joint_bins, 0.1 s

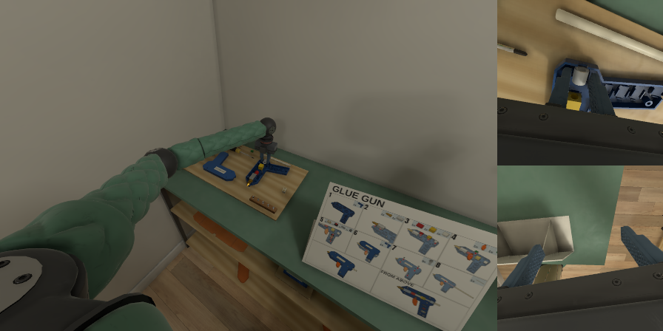R joints 102 81 -89 110 -84 100 -150, 645 -560 1167, 0 0 -100, 0 -100 0, 110. L joints 63 32 -68 75 66 -90 30, 923 214 836, 0 0 -100, -14 -99 0, 26. Torso joints 712. Base. Head 20 40. Camera 143 25 1480, 71 26 -65, 34 -94 -1

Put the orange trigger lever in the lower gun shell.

128 128 128 128 128 128 128 255 129 128 128 129 129 127 128 79 128 128 128 128 128 128
